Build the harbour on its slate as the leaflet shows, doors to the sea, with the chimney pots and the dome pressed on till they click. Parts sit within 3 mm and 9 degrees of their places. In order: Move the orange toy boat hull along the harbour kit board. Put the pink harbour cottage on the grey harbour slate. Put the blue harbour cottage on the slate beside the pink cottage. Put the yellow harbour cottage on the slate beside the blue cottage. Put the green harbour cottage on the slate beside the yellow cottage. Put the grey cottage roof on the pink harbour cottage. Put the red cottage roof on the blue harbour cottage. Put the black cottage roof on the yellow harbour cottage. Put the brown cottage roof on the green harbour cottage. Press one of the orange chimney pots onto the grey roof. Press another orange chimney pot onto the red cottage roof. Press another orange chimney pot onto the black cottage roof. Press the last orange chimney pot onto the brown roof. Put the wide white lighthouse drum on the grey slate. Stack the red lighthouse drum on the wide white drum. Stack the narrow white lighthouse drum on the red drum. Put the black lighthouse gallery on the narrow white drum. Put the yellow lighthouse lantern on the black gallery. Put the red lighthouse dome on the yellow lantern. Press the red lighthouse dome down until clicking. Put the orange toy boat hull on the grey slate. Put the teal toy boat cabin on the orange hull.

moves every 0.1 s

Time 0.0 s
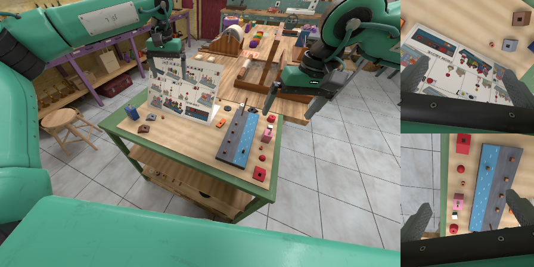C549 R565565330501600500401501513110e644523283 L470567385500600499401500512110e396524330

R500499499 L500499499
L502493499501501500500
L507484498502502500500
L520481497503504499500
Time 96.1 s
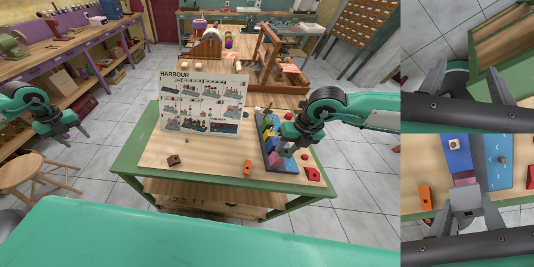C549 R582607325501600501599499489041e654531270 L376610336500600500573500569059e341552250

R501509499
R500506499
R500505499
R501504499
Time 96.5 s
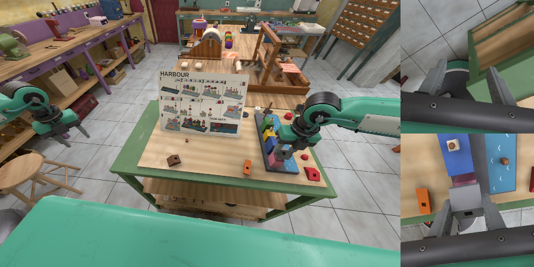C549 R582611326501600501599499489041e654532271 L376610336500600500573500569059e341552250

R501502499
hold
R500500499
hold
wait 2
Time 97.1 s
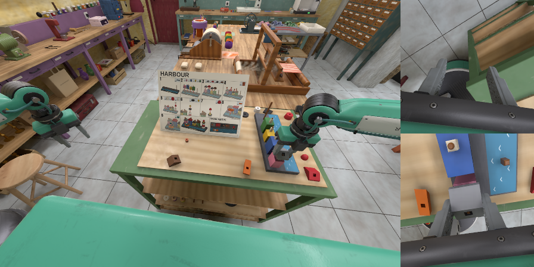C549 R582611325501600501599499489041e654532271 L376610336500600500573500569059e341552250

R501504499
R501509499
R500510499
R500508499e498499504
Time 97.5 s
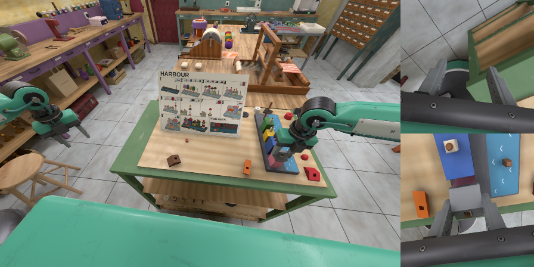C549 R582615326501600501599500489041e654534272 L376610336500600500573500569059e341552250

R501505499
R501502499500500500511
hold
hold
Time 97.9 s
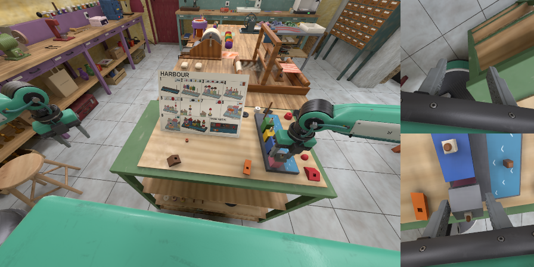C549 R582616326501600501599499489052e654533273 L376610336500600500573500569059e341552250

hold
hold
hold
R500489499
R501477498
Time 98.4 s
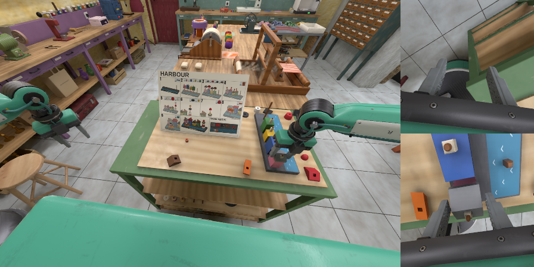C549 R582614325501600500599499489052e654533272 L376610336500600500573500569059e341552249

R507465497
R516460494
R529467491
R540478488500501500503e515509459
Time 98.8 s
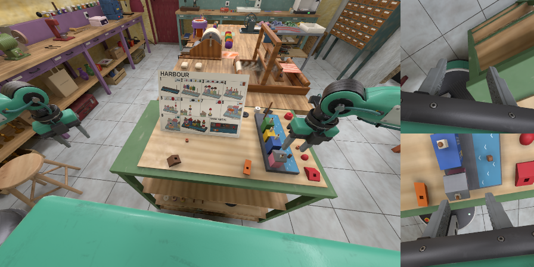C549 R589599323501600501599500488052e658532261 L376610336500600500573500569059e342552249

R546490487e515515456
R548500486
R546513487500500500500
R540523489500500500503
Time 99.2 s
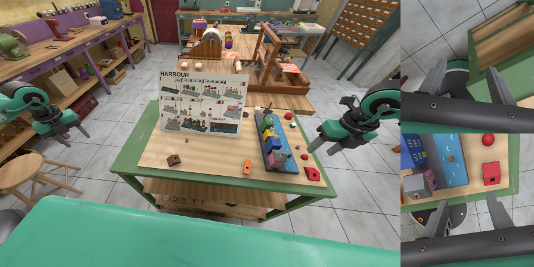C549 R609599318500600501599500487055e664541242 L376610336500600500573500569059e341552250

R531535491
R522542493
R513543495500501500500
R507539498
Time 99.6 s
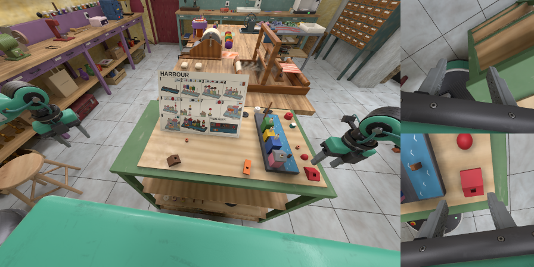C549 R619616315500600500599500487058e665549235 L376610336500600500573500569059e341552250

R503530499e501507503
R501518499e500506504
R500508499
hold
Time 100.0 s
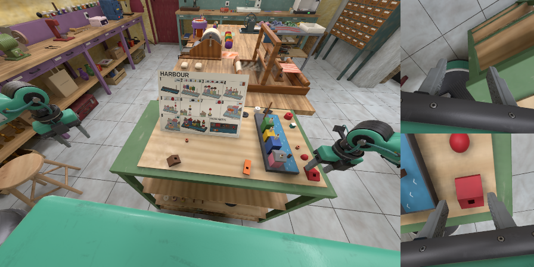C549 R620626315500600500599500487058e665552236 L376610336500600500573500569059e341552250

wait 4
R500500499
hold
hold
hold
R502507498500501500500
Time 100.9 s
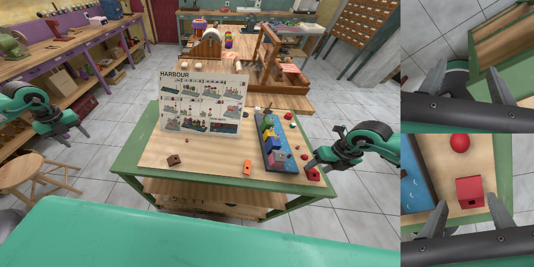C549 R620626315500600500599500487058e665552236 L376610336500600500573500569059e341552250

R504514497
R504517497
R502515498
R500511499
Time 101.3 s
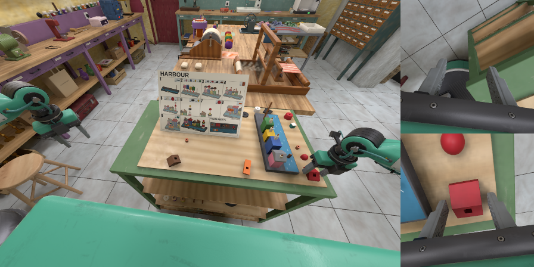C549 R621633315500600500599500486058e665553236 L376610336500600500573500569059e341552250

R500507499500500499460
R500504499500501499460
R500501499500500500460
R500500499501500500490
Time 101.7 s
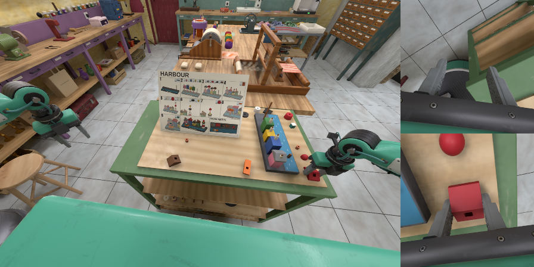C549 R621635315501600500599499486041e665553237 L376610336500600500573500569059e341552250

R500500499501500500490
R500500499500500500490
hold
hold
hold
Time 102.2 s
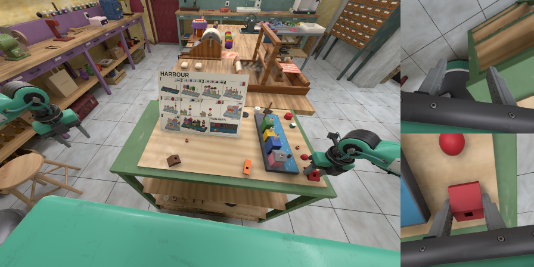C549 R621635315501600500599499486041e665553237 L376610336500600500573500569059e341552250

R500492499500498500500
R500485499500495500500
R500483499501490500500
R500485499501486500500
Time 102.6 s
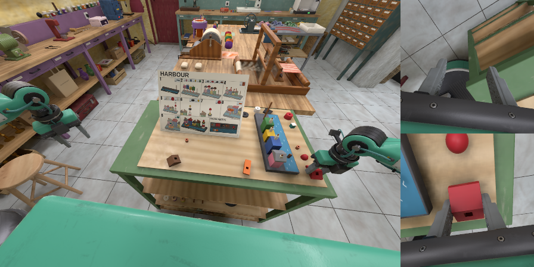C549 R621630315501600500600499494041e665553235 L376610336500600500573500569059e341552250

R500485500500483500500
R500484500500482500500
R499484500500482500500
R499484499500482500500
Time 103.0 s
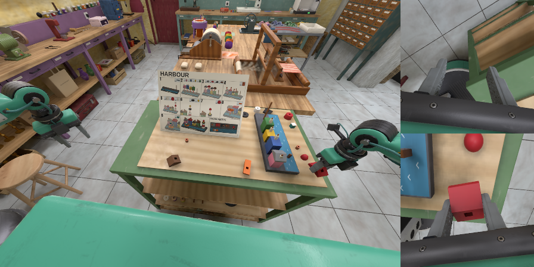C549 R621624315500600501598499520041e665552234 L376610336500600500573500569059e341552250

R499484500500481500500
R499484500501482500500
R499484500501482500500
R498484500500482500500
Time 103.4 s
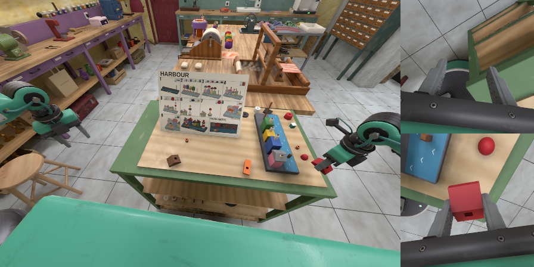C549 R620618315500600501590499543041e665552233 L376610336500600500573500569059e341552250

R497484501500481500500
R497484502500481500500
R497484501500482500500e499493504
R497485501500482500500
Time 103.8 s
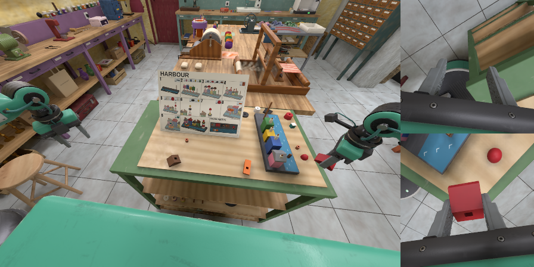C549 R619611316500600501574500567041e665550235 L376610336500600500573500569059e341552250

R496485502500482500500
R496485503500482500500
R495485503501482500500
R495486503501482500500
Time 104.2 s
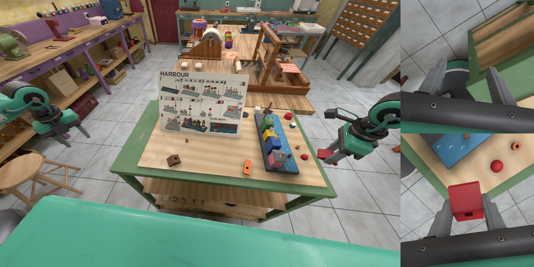C549 R617604318500600501550500586041e665548237 L376610336500600500573500569059e341552250

R494486503500482500500
R493487504500482500500
R493487505500481500500
R492488505500481500500
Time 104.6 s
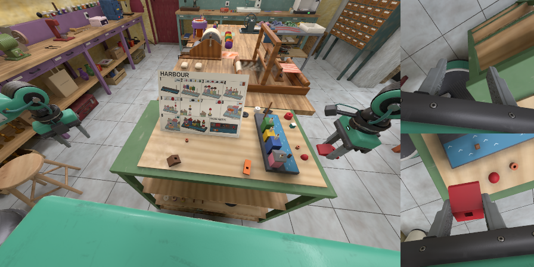C549 R614598320500600500524500597041e665546241 L376610336500600500573500569059e341552250

R490489506501482500500e498489511
R490491506501482500500
R489491507500482500500
R489493507500482500500
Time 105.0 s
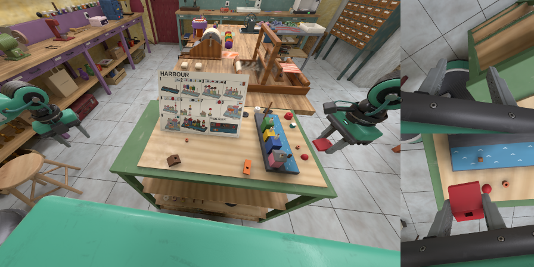C549 R610594323499600500496499600041e663542246 L376610336500600500573500569059e341552250

R489494508501482500500
R489496508501482500500
R488497508500481500500
R488498508500482500500
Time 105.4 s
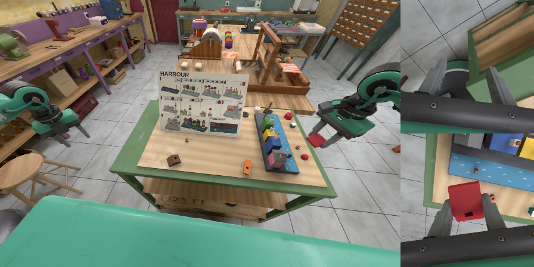C549 R604592327499600501468499595041e662539253 L376610336500600500573500569059e341552250

R488498508501482500500
R488499508501482500500e495490514
R488499508500482500500e494490516
R488499508500482500500
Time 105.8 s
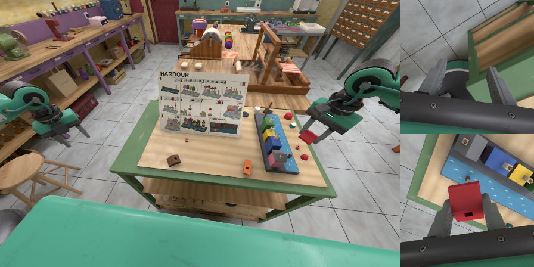C549 R599592331499600501444499583041e659536259 L376610336500600500573500569059e341552250

R488500508500481500500
R488499508501481500500
R487499507501482500500
R488500508501482500500
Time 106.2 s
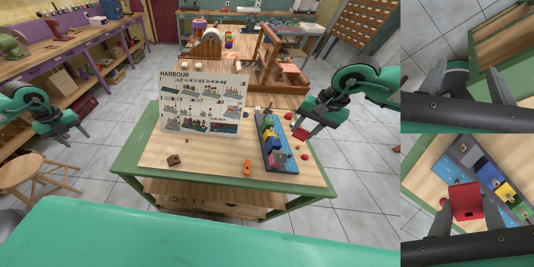C549 R593592335499600501423499563041e657534266 L376610336500600500573500569059e341552250

R488500508500482500500
R488501508500482500500
R488502508500482500500e493496515
R489503508501482501500e492496514
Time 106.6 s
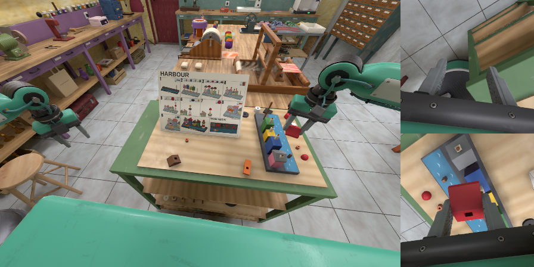C549 R587593339499600500408499540041e654533273 L376610336500600500573500569059e341552249

R491505506501483500500
R492507505500484500500
R495507503500487500500
R498506501500491500500
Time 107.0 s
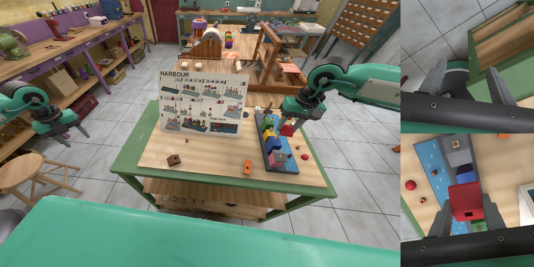C549 R584595342499600500401499517041e652533277 L376610336500600500573500569059e341552249

R500503499
hold
hold
hold
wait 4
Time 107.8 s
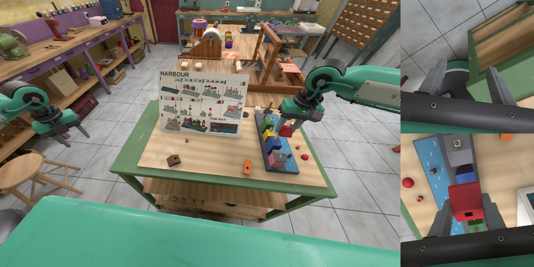C549 R584596342499600500401499513041e652534277 L376610336500600500573500569059e341552249

R501502498500499500500
R501505498500498500500
R501505499
R501504499
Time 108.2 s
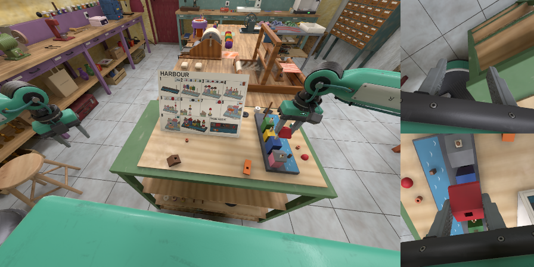C549 R584598342499600500401500512041e652535277 L376610336500600500573500569059e341552249

R500502499
hold
hold
hold
R500505499501499499500
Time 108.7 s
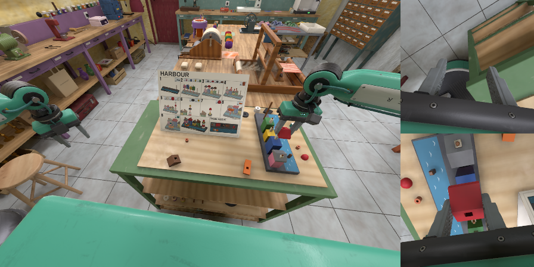C549 R584599342499600500401499512041e652535278 L376610336500600500573500569059e341552249

R500510499
R500512499
R500511499500500499500
R501509499
